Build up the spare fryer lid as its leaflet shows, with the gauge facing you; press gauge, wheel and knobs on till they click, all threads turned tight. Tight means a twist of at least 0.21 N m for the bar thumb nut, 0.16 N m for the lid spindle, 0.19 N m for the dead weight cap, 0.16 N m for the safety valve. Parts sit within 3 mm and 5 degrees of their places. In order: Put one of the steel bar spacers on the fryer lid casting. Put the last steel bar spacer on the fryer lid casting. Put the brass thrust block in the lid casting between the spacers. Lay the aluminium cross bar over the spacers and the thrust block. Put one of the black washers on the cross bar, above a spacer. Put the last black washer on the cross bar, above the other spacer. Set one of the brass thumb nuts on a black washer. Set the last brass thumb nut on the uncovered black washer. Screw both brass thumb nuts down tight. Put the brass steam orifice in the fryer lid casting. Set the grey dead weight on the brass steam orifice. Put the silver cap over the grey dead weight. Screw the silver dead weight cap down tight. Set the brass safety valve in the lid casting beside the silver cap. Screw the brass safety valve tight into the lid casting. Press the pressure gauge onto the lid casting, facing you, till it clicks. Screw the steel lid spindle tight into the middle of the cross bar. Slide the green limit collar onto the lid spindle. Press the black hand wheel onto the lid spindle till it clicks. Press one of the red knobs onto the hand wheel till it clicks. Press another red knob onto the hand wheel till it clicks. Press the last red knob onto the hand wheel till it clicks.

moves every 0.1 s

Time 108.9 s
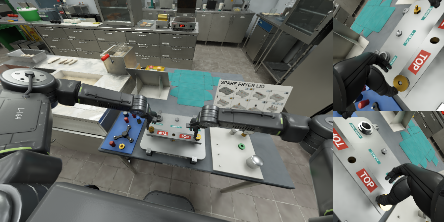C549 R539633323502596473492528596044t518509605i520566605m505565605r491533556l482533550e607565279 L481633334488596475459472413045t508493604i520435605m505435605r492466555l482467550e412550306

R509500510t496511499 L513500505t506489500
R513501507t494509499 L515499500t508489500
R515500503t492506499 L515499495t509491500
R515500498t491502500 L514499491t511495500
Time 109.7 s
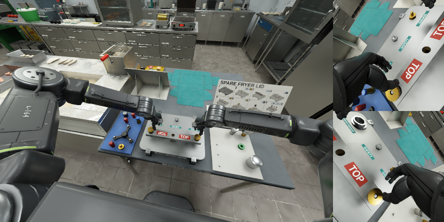C549 R545633323502596473492527596032t508521603i520566605m505565605r491533556l482533550e609565275 L487633331488596475459473413034t519481604i520435605m505435605r492466555l482467550e415550308

R500500487t501490501 L494500489t494508501
R496500487t503491501 L491500491t493506500
R493500489t504494501 L489500494t492506500
R490500492t505496501e496498505 L486500498t491506500
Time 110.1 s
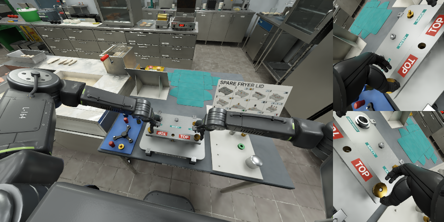C549 R544634319502596473492527596043t509510604i520566605m505565605r491533556l482533550e610565274 L484633328488596475459473413040t517487605i520435605m505435605r492466555l482467550e412551307

R487499496t506498501 L486500502t490504500
R486499500t505501500 L487500506t490501499
R488499503t505503500 L490500509t492497499e497495498
R490500507t503505500 L494500511t495495499e500495500
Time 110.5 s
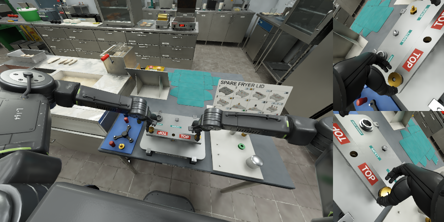C549 R540633319502596473492528596046t514507605i520566605m505565605r491533556l482533550e608564277 L481633330488596475459473413044t508492604i520435605m505435605r492466555l482467550e410550305

R494500509t501507500 L499499511t499495500
R497499511t501509500 L503499511t501495500
R500499511t499510499 L506499509t503495500
R504499512t497511499 L509500507t505496500
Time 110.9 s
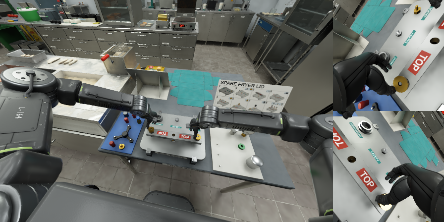C549 R539633322502596472492528596043t518510605i520566605m505565605r491533556l482533550e606565279 L481634334488596475459472413041t506489604i520435605m505435605r492466555l482467550e412550306

R508500510t495511499 L512500504t506495500
R512500508t493509499 L514500501t508495500
R512500504t491506499 L512499498t509496501
Rt491502499 Lt511497501
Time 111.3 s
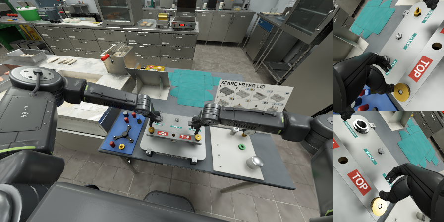C549 R541634325502596472492528596032t516521604i520566605m505565605r491533556l482533550e607565278 L485634335488596475459472413036t505483603i520435605m505435605r492466555l482467550e415550307

Rt492498500 Lt512500501
Rt495495501 Lt511503501
Rt497494501 Lt508506501
Rt499492501 Lt505507501
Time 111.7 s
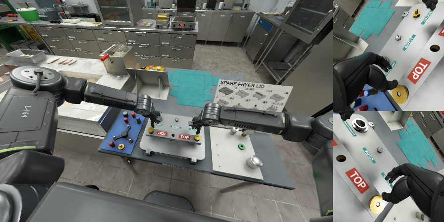C549 R541633325502596473492528596032t509521603i520566605m505565605r491533556l482533550e607564278 L485633335488596475459473413032t517480604i520435605m505435605r492466555l482467550e415550307

Rt500491501 Lt503509501
Rt501490501 Lt501510501
R501499497t502489501 Lt500511501
R503499496t502488501 L502500494t499512501
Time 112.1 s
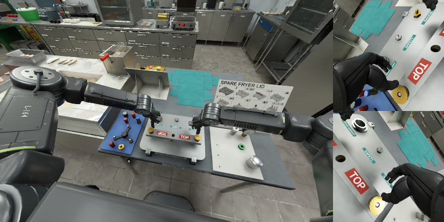C549 R541634325502596473492528596033t510520604i520566605m505565605r491533556l482533550e607564277 L485633335488596475459473413034t517481604i520435605m505435605r492466555l482467550e415550307

R507499495t503487501 L504500491t498513500
R509500492t503486501 L505500488t498513500
R510500489t501484501 L504500485t498514500
R507500486t500483501 L501500484t497516500
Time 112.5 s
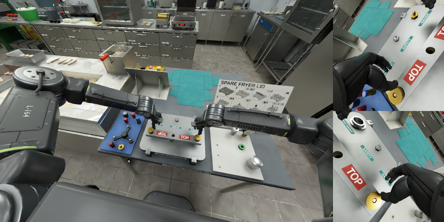C549 R544633323502596473492527596034t511519604i520566605m505565605r491533556l482533550e608564275 L487634332488596475459472413034t517481604i520435605m505435605r492466555l482467550e415550307

R503500484t501482500 L497500483t496517500
R498499484t503484500 L492500486t494516500
R494499486t505490499 L488500490t493511500
R492500491t503499500 L487500495t495503500
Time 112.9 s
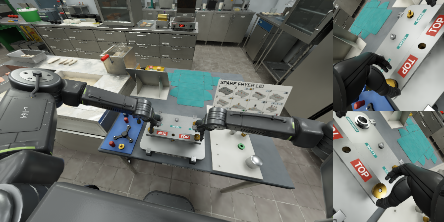C549 R545633320502596473492527596051t513502604i520566605m505565605r491533556l482533550e610565275 L485634329488596475459473413050t512497604i520435605m505435605r492466555l482467550e414551307

R491501494t500509500 L488500499t500492500
R490500497t499511500 L490500502t502489500
R489500498t499509500 L491500504t502490500
R489499502t500508500 L492499507t500492500
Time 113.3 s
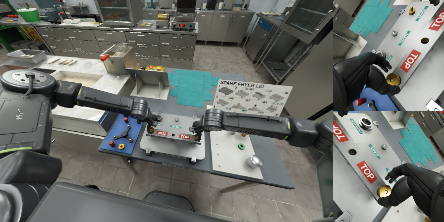C549 R541634318502596473492527596045t511508604i520566605m505565605r491533556l482533550e609565276 L481634329488596475459472413045t514493605i520435605m505435605r492466555l482467550e410551306

R490499506t502509500 L494500510t499491500e500495500
R492499510t502510500 L498500513t498490500e503496502
R496500513t503512500 L502500514t498489499e507498504
R500500514t501513500e495496506 L507500512t500487499e508499506
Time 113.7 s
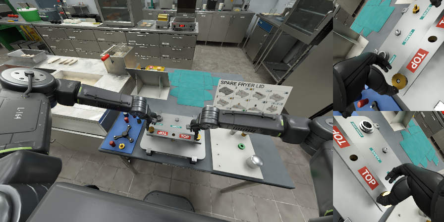C549 R539634321502596472492528596045t515508605i520566605m505565605r491533556l482533550e607566279 L481634333488596475459473413045t510492605i520435605m505435605r492466555l482467550e411550306

R505500513t498513499 L510499509t503487499
R510500510t495511499 L513499504t505489499
R513500506 L515499500t506492500
R514499502t493502499 L514499495t506496500
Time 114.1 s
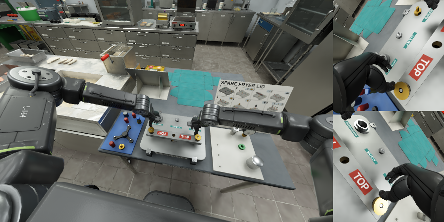C549 R541634324502596472492528596030t516522604i520566605m505565605r491533556l482533550e606565278 L484634335488596475459472413031t509479603i520435605m505435605r492466555l482467550e414550307

R514499498t493498500 L513499492t507500501
R511499497t494495500 L509499491t506504501
Rt495492501 Lt504506501
Rt496490501 Lt502508501
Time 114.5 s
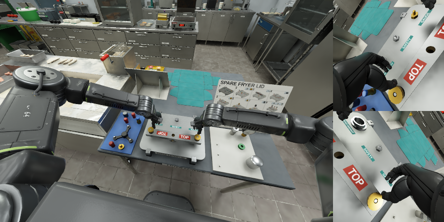C549 R543634324502596472492528596031t511522604i520566605m505565605r491533556l482533550e608564276 L487634333488596475459472413031t515478604i520435605m505435605r492466555l482467550e416550308

Rt497489501 Lt501510501
Rt499489500 Lt500511501
Rt500488500 Lt498511501
Rt502488501 Lt497512501
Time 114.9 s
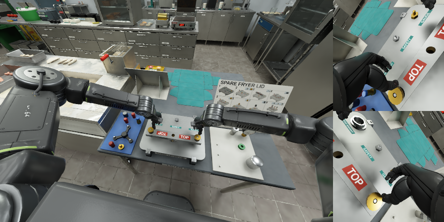C549 R544634324502596473492528596035t509518603i520566605m505565605r491533556l482533550e608564276 L487634333488596475459472413034t517481604i520435605m505435605r492466555l482467550e416550307

Rt503488501 Lt496512501
Rt504488501 Lt496513500
Rt505489501 Lt495514500
Rt506489501 Lt494515500
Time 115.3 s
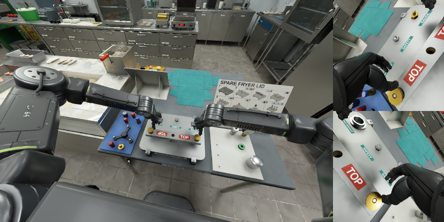C549 R544634324502596473492527596038t508515604i520566605m505565605r491533556l482533550e608564275 L487634333488596475459473413035t516482604i520435605m505435605r492466555l482467550e415550307

Rt507489501 Lt494515500
Rt508489500 Lt493516500
Rt508489500 Lt493517500
Rt509489500 Lt493518499
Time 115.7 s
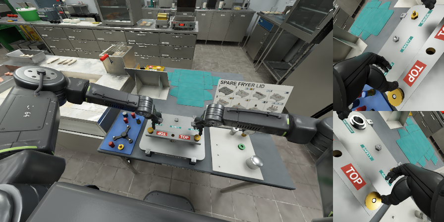C549 R544634324502596473492527596039t509514604i520566605m505565605r491533556l482533550e608564275 L487634333488596475459473413036t515483604i520435605m505435605r492466555l482467550e415550307

R497498496t510489500 Lt492518499
R498498494 L497498494t492518499
R499498492t510490500 L497498491t491519499
R500498490t511490500 L497498489
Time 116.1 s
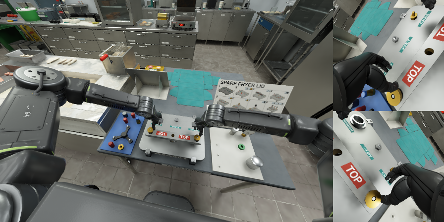C549 R544634323502596473492527596040t510513604i520566605m505565605r491533556l482533550e608564275 L487634331488596475459473413037t515484604i520435605m505435605r492466555l482467550e415550307

R500498490 L495498489t490520499
R498498490 L494498490
R497498491t510492501 L493499493t489512498
R496499492t510495501 L493500494t491503498
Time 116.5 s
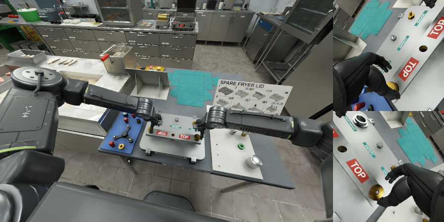C549 R545634321502596473491527596049t513504605i520566605m505565605r491533556l482533550e610564275 L486633330488596475459473413056t506503603i520435605m505435605r492466555l482467550e415550308

R496499493t510500500 L493501496t497495499
R496499494t507504500 L494500496t505487501
R496499494t505507500 L494500496t507486502
R494499495t503509500 L493500497t507486501
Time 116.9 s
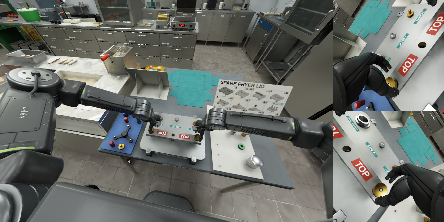C549 R544634319502596473492527596048t518505605i520566605m505565605r491533556l482533550e610565274 L484634328488596475459473413047t511494604i520435605m505435605r492466555l482467550e413550307

R493500496t502510500 L492500499t505487500
R492500497t501510500 L492500501t503488499
R492500498t500510500 L493500502
R492500500t500510499 L494500504t499490499
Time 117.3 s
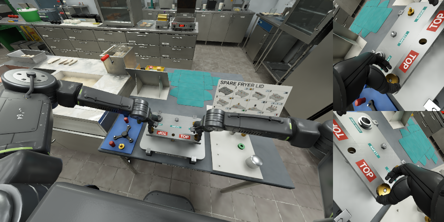C549 R542634318502596473492527596044t516509605i520566605m505565605r491533556l482533550e610565276 L482634328488596475459472413041t518488604i520435605m505435605r492466555l482467550e411551306

R492500501t500510499 L494500506t496490499
R492500503t500510499 L494500507
R493499505t500510499 L495500508t493489499
R494499506t499510499 L497500509t493487499
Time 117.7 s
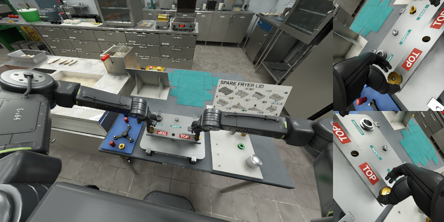C549 R540634319502596473492528596042t515511605i520566605m505565605r491533556l482533550e608566278 L481634330488596475459472413043t516490605i520435605m505435605r492466555l482467550e410551306

R496500507t499511499 L498499510t494486499
R498500508t498511499 L501499509t498486498e504496502
R500499508e495497505 L504499508
R501499507t496510498 L506499506t504492499
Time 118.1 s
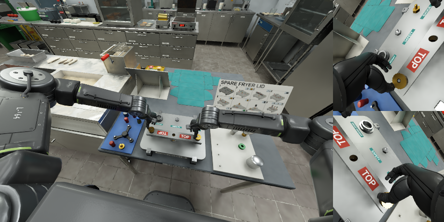C549 R539634321502596472492528596038t517515605i520566605m505565605r491533556l482533550e607566278 L480633333488596475459472413034t507481604i520435605m505435605r492466555l482467550e411549305

R503499507t494508498 L506498505t505496500
R504500506t493504499 L506499504t506498500
R505499506t492501500 L507499502t506502501
R506499505t492499500 L508499502t505505501
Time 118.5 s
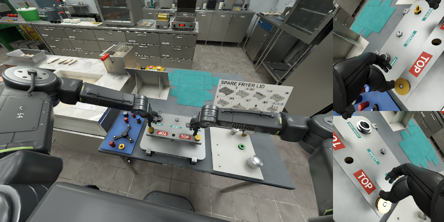C549 R539634323502596472492528596031t515522603i520566605m505565605r491533556l482533550e606565279 L482634334488596475459472413030t510477603i520435605m505435605r492466555l482467550e413549306

R508500504t492497500 L508499500t505506501
R509500502t492495500 L509499498t506507501
R509500501t493493500 L509499497t506507501
R509500499t494491501 L509499495t507509501
